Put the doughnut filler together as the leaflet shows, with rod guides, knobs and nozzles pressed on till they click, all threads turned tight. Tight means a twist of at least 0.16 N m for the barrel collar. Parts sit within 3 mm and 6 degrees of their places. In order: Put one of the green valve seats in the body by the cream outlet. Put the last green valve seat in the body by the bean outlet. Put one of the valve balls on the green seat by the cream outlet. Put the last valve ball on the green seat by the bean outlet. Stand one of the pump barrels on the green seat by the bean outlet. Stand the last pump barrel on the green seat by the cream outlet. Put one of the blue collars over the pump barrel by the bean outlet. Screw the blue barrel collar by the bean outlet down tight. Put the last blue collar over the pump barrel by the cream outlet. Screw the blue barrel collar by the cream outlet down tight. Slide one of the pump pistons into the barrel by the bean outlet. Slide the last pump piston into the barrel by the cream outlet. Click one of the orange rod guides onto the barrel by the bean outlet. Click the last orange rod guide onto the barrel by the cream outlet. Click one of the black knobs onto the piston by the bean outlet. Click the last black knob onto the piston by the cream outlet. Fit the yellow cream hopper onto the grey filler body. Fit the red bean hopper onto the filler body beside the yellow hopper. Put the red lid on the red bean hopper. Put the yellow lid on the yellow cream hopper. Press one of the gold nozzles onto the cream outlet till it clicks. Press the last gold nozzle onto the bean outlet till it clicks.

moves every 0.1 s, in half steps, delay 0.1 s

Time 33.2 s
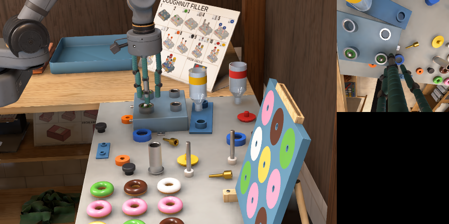C524 R479660637500600500584500446047e443543623

R509494392
R509494392
R509494390
R511494390
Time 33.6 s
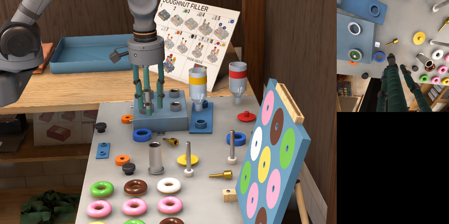C524 R482659613500600500584500446047e442542608

R511494392
R509494392
R509494392
R508504408500500500500
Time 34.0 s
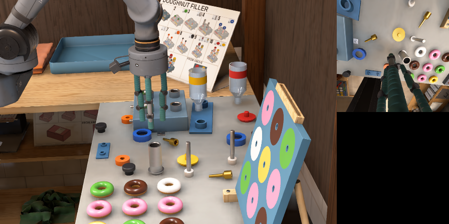C524 R484658589500600500584500446047e441543593

R505520440
R503522470
R502512492
hold
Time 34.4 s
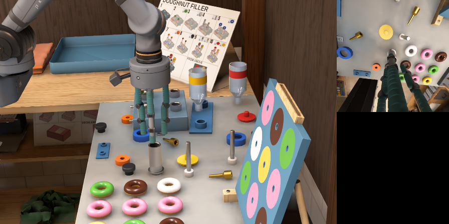C524 R485661577500600501584500446047e442547584

hold
hold
R500516500
R500532500
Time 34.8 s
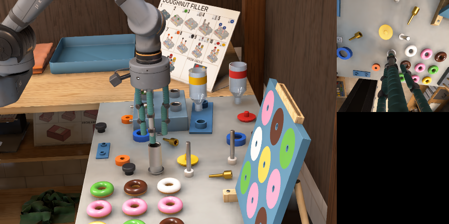C524 R485661577500600500584500446047e442547584

R500542500
R502546500
R500540500
R500530500
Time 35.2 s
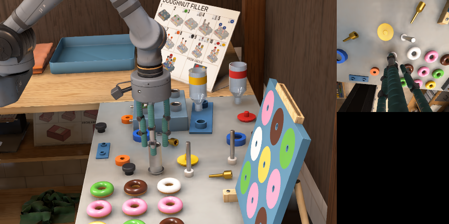C524 R485671577500600500584500446047e447551584

R500516500
hold
hold
R500500500500500500476
hold
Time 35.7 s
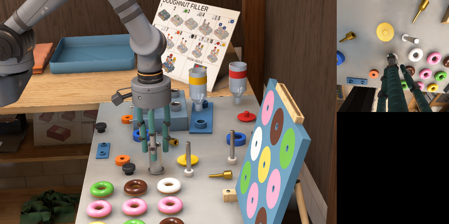C524 R485674577500600500584500446047e449553583

hold
hold
hold
hold
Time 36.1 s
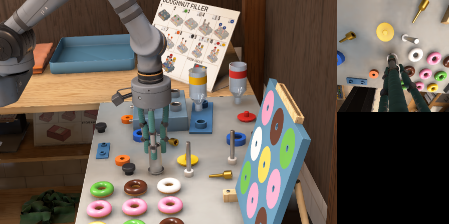C524 R485674577500600500584500446033e449553583

hold
hold
R500496500
R500476500
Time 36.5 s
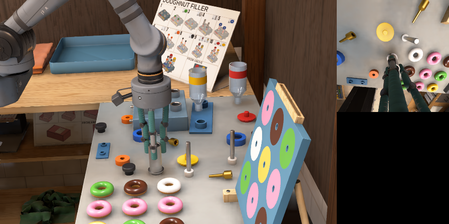C524 R485674577500600500584500446032e449553583

R500452506
R497432528
R494424552
R493440580
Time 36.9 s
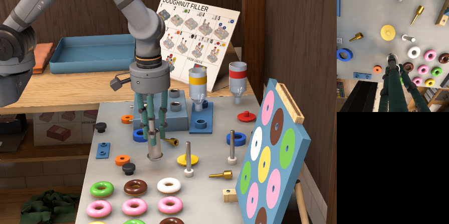C524 R485663581501600500584500446032e444548586

R492466598
R492482604
R491484606
R491484606e492492554
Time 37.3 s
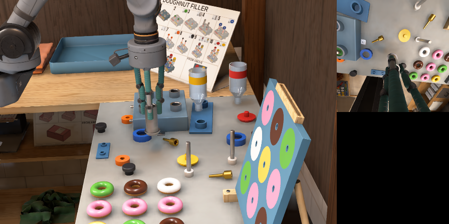C524 R483655602500600499584500446032e439541598

R491486606
R492486604
R491486606
R491486606
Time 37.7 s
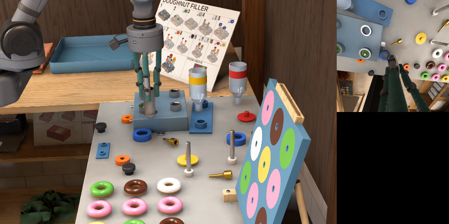C524 R480652626500600500584500446032e438540611

R492486604
R492484604
R491484606
R491486606
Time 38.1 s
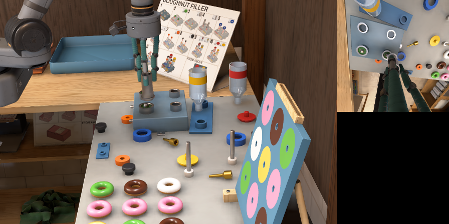C524 R478649649500600500584500446032e437539624

R491488606
R492494602
R492502594
R495522564
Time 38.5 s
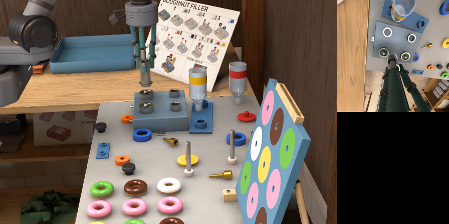C524 R476647672500600500584500446032e438541639

R499536528
R500524506
R500506500
hold
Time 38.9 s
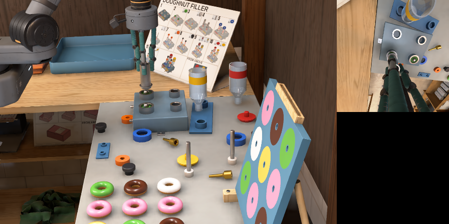C524 R476653679500600500584500446032e440545646

hold
R502514498
R502528496498502500500
R502528498
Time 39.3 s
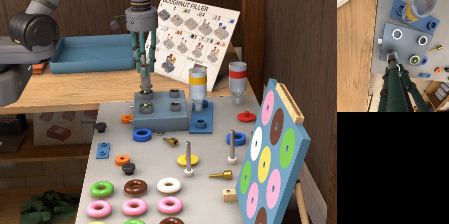C524 R476655679500600500584500446032e440545646

R500518500
R500514500
hold
hold
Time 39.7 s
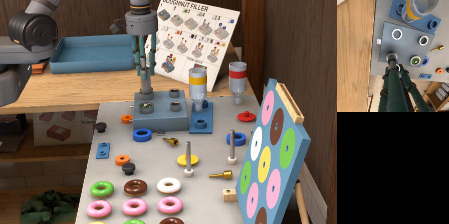C524 R476657679500600500584500445032e441546648

R502516500500498500516
hold
R502510500500500500500
hold
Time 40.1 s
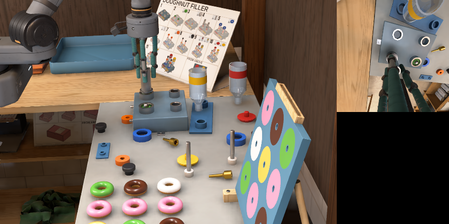C524 R476659679500600499584500446043e442547648

hold
hold
R500508500
R498522500
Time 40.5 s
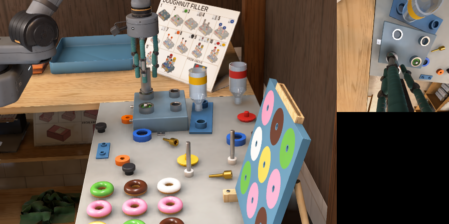C524 R476659679500600500584500445048e442547648

R498532500
R498534500
R498526500
R500512500
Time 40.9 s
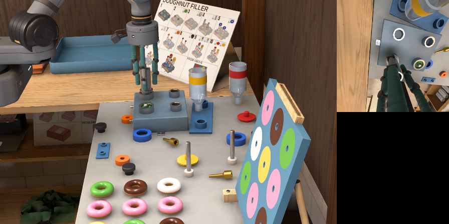C524 R475665678500600499584500445048e444550650

hold
hold
R500500500500500500481
hold
hold
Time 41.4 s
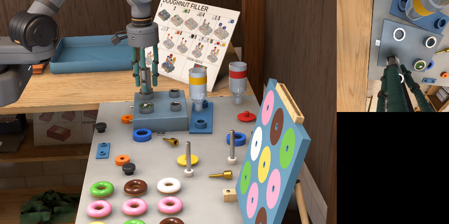C524 R475666679500600499584500445048e445551650

hold
hold
hold
hold
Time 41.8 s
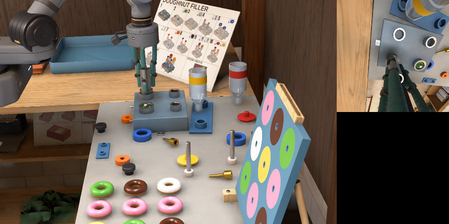C524 R475666679500600499584500445032e445551650

R500508500
R500516500
R500526500
R500528500
R500528500
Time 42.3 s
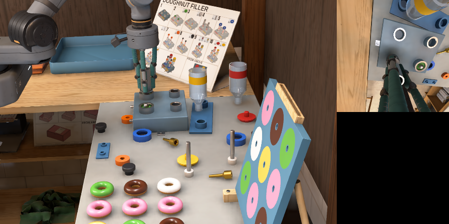C524 R475668679500600500584500445032e445552651

R500532498
R500528498
R500524498
R500514498
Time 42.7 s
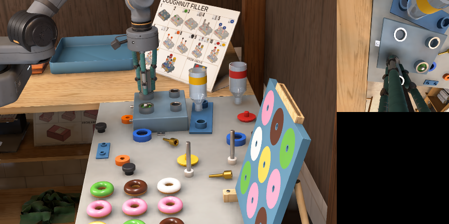C524 R475670679501600500584500445032e446553651

R500506498
R500504498
hold
hold
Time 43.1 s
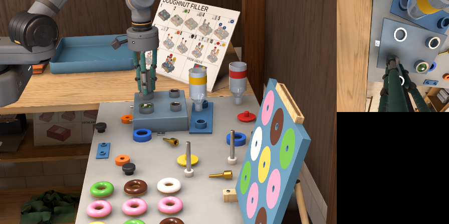C524 R475670679500600500584500445032e446552651

R500504498500500500517
hold
hold
hold
hold
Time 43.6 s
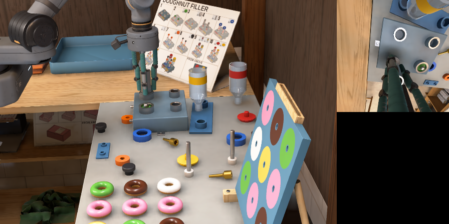C524 R475670678500600500584500445044e446552651

hold
R500486500
R500462500
R500434500
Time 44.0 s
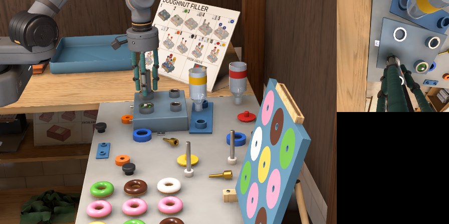C524 R475669678500600500584500445049e445552651

R502408500
R508398490500502500500
R523404473500506498500
R542426452500510496500
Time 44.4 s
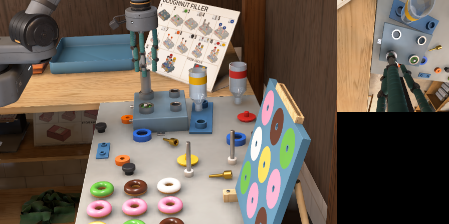C524 R476650678501600501584500445049e439543645

R559460430500514494500
R570490419500516494500
R572508417500516492500
R572516417500516492500
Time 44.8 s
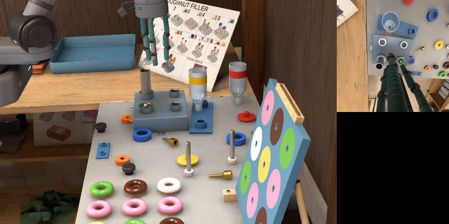C524 R488640664505600501578497437049e439541635

R572518417500516492500
R572518417500516490500
R572518417500516490500
R572518417500516490500
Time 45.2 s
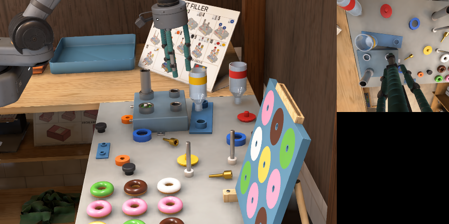C524 R504644646511599501569493428049e447544626

R572518417500516490500
R572516417500516490500
R570516417500516490500
R572518417500516490500
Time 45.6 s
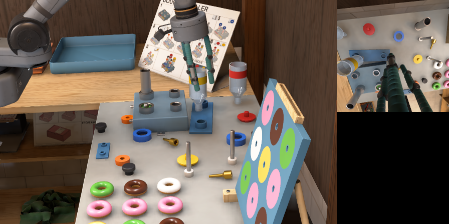C524 R520648627517599500559490420049e455550617

R572518417500518490500
R572516417501518488500
R572516417501516488500
R572516417500516490500
